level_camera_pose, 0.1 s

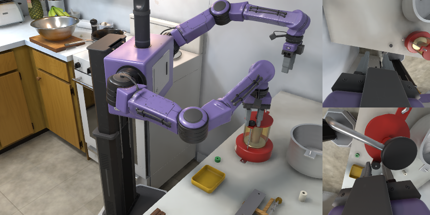R 350 659 999, 0 100 0, 100 0 -9, 32. L 562 560 1285, 0 100 0, -64 0 -77, 40. Base. Camera 1662, 0 51 86, 100 0 0
R587665500500600500600500491032 L640640571500600500436500423040 B500500500

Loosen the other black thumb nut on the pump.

R588665500500600500574500432032
